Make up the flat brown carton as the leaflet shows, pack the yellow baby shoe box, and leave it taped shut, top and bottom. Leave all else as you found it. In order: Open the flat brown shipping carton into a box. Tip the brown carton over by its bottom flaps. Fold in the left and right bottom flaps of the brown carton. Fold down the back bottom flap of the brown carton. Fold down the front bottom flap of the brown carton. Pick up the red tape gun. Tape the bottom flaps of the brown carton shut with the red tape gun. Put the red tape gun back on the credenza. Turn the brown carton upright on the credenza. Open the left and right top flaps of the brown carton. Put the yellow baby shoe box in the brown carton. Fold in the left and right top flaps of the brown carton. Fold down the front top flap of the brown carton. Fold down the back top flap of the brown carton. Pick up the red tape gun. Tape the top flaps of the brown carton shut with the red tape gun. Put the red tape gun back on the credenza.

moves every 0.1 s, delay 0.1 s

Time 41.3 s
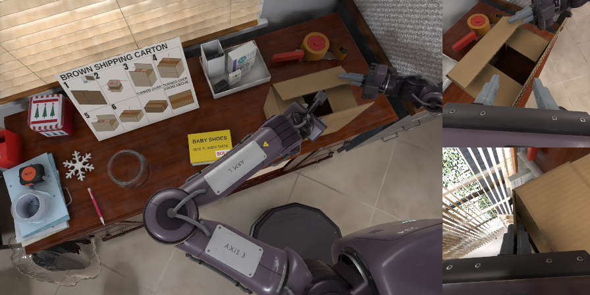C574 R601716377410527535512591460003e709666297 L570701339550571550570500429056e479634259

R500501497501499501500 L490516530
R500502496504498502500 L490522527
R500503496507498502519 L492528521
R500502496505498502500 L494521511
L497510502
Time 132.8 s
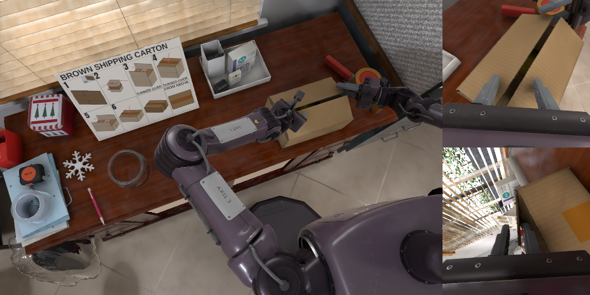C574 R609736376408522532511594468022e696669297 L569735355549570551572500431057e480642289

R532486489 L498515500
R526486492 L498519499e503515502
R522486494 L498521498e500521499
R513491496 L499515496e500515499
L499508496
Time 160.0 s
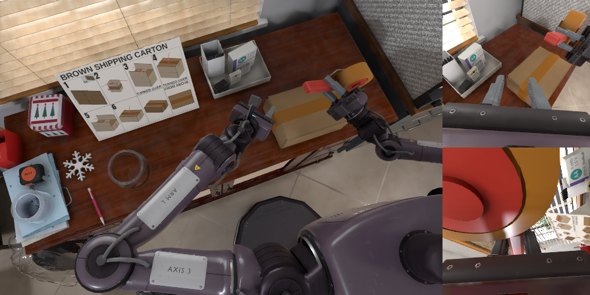C574 R580699364428479566460591486022e692680293 L533692340546556569584500445040e452635237

R513511512486502496500
R515512514485502495500
R514512513485502495500
R514513513484502495500 L500499499
R514512513484502495500
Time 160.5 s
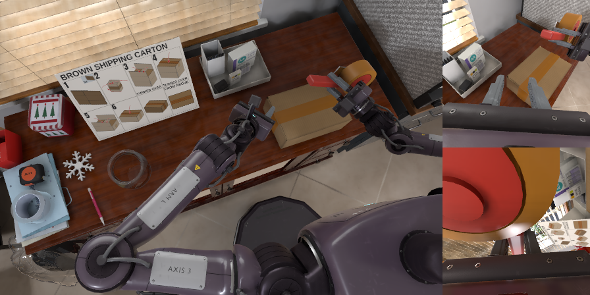C574 R586706371430501571464586463022e697671293 L533692340545556569584500445040e452635237

R515512512484502494500
R515512512485502494500
R515512512485502495500
R515512512484502495500
R516512512484502494500
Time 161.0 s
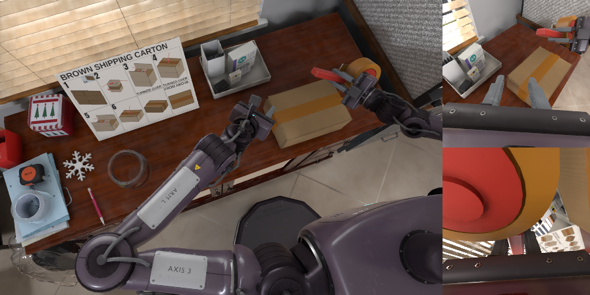C574 R595714378434529569468573439022e700662293 L533692340545556569584500445040e452635237

R515511511484501495500
R515512511484501495500
R515511511484502495500
R515511510484502495500
R515511510484502494500
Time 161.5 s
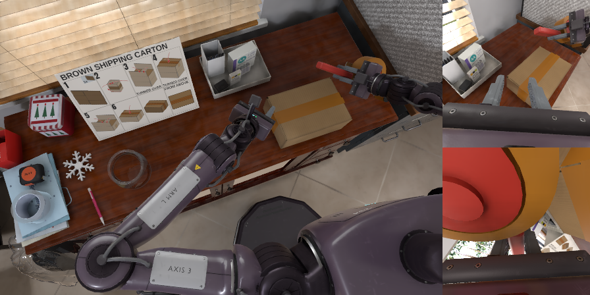C574 R602721385438552559471555422022e699661295 L533692340545556569584500445040e452635237

R515511510484502494500
R515510511484502495500
R515511510484501495500e485506520
R515511509484501495500e482505523
R515510509484502495500e480505523
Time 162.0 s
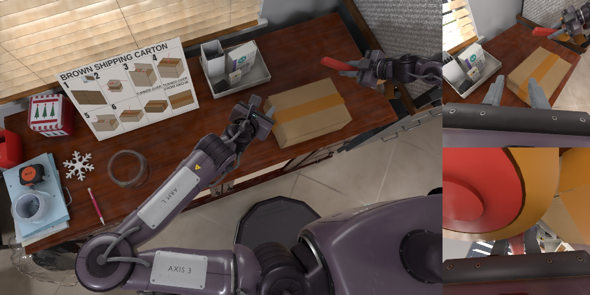C574 R611728392445573541471530409022e693664303 L533692340545556569584500445040e452635237

R515510509484502495500
R515510509484502495500
R514509508485502495500
R508504504491501496500
hold
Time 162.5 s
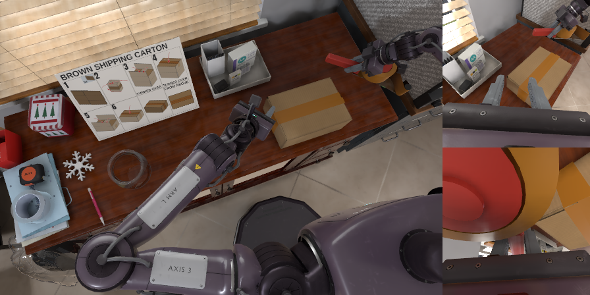C574 R619735397451585518468502405022e681665316 L533692340545556569584500445040e452635237

hold
hold
R500498499500500499500
hold
B500497503
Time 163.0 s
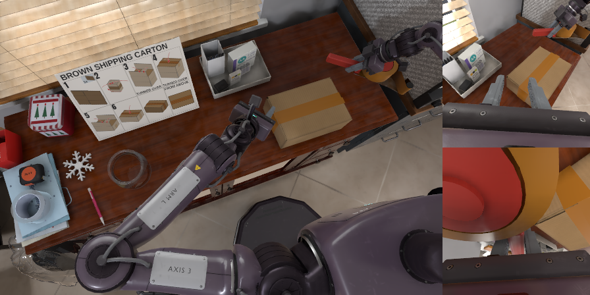C574 R619735398452586516468500405022e679665318 L533692340545556569584500445040e452635237

B500490514
B501480529
B502469542
R503499499499500499500 B503460553
R504500500 B504454562
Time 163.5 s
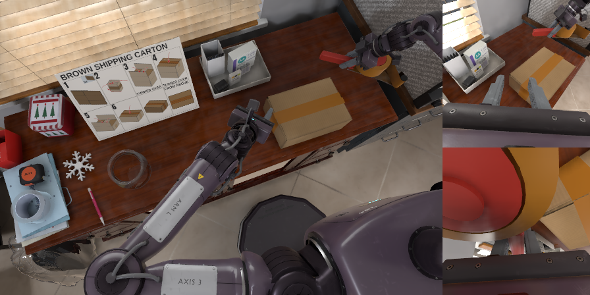C574 R611734404451587511478501402022e679665334 L531692337538556574589500454040e464635225

B505451568
B505450570
B505451569
B504454564
B504460556
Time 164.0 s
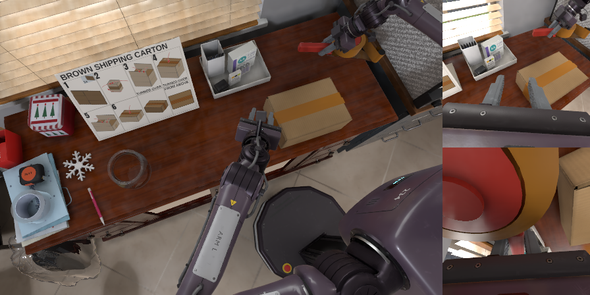C574 R592735416450586499502500400022e675665361 L531692333520556580597500476040e488635209

B503468545
B501477533
B500487518
hold
hold
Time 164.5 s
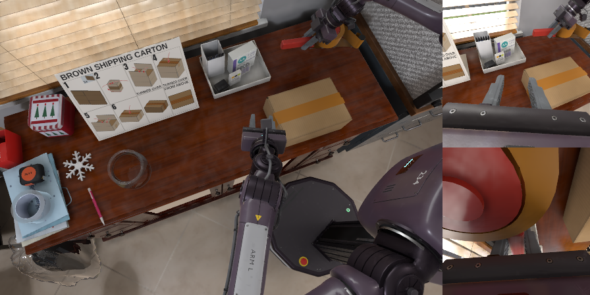C574 R578735421451587491518500402022e668665379 L530692330507556582600500492040e508635199

hold
R501498499
hold
hold
hold
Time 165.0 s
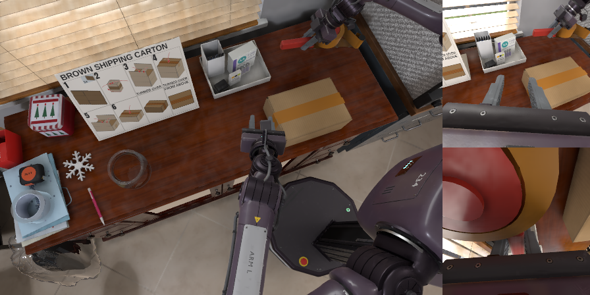C574 R578735421451587491517500402022e669665379 L530692329507556582600500491040e507635200

hold
hold
R503515502501500500500
R504533506
R502541507501501500500
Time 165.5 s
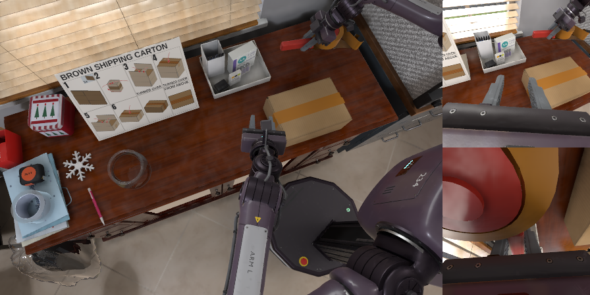C574 R579743422450586491518500402022e667668379 L530692329507556582600500491040e507635200

R499540508
R499536506
R499530503
R500521501
R501514499
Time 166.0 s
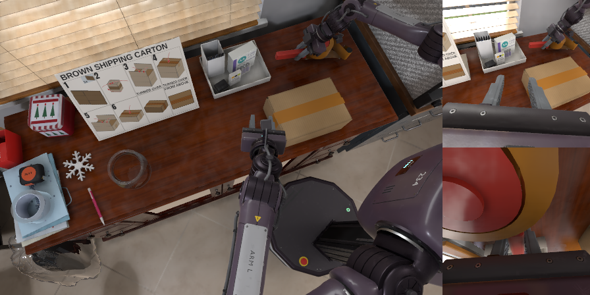C574 R578761426449586491517500401022e658673377 L530692329507556582600500491040e507635200

R501510499
R501510499501500500533
R501506499
hold
hold
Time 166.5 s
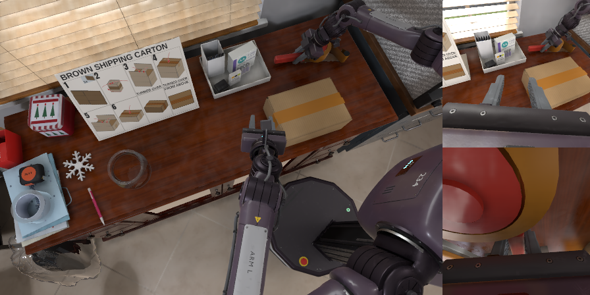C574 R578767426450586492517501401022e654676376 L530692329507556582600500491040e507635200

hold
R501499498
hold
hold
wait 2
R509485500
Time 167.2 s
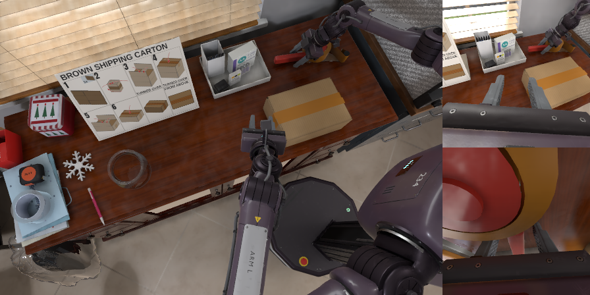C574 R578767426449586492517501401055e655676376 L530692329507556582600500491040e507635200

R517470501500500500515 L501499499500500500530
R520463502
R517460500
R513455497
R510451494
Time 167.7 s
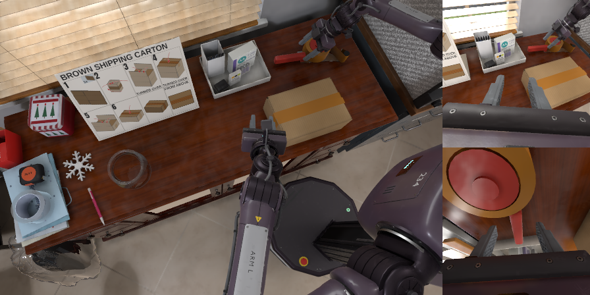C574 R586751427449586493517502401070e667670378 L530692329507556582600500491040e507635200

R508449488
R506453484
R504472489
R501491496
R499499499
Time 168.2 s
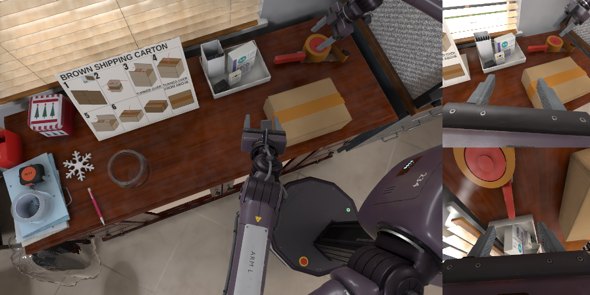C574 R590728422450586493517502401070e679662377 L530692329507556582600500491070e507635200

hold
hold
hold
L500499497
R500498498e497497502
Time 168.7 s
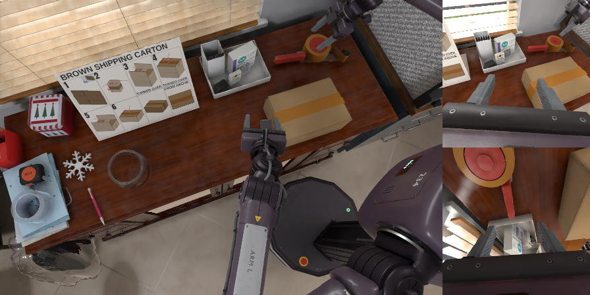C574 R589728422449586492517501401070e679662377 L530692329507556582600500491070e507635200

hold
R500499499500500500500
hold
hold
hold
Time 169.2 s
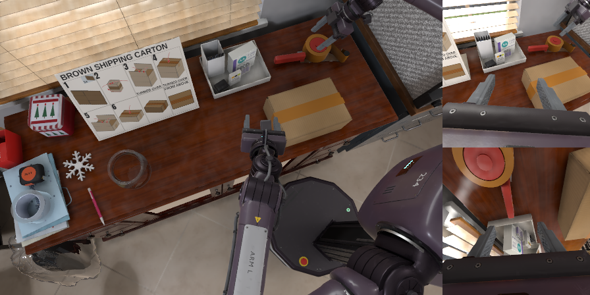C574 R589728422450586492517501401070e679661378 L530692329507556582600500491070e507635200

hold
hold
hold
hold
hold
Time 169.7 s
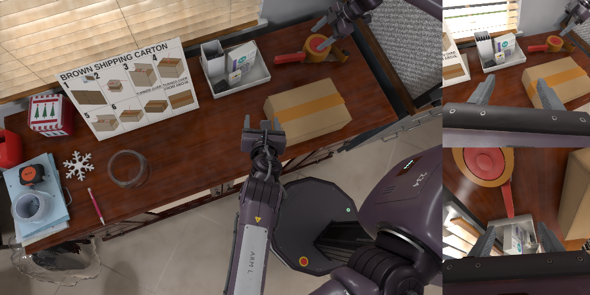C574 R589728422450586492517501401070e679661378 L530692329507556582600500491070e507635200

hold
hold
hold
hold
hold
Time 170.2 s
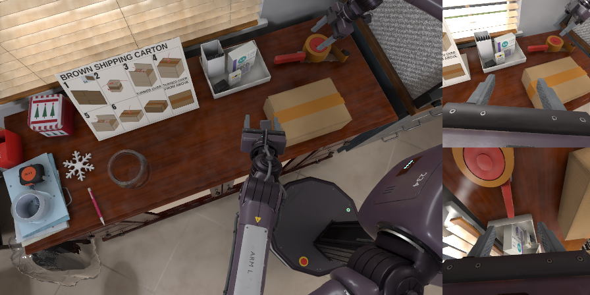C574 R589728422450586492517501401070e679661378 L530692329507556582600500491070e507635200

done
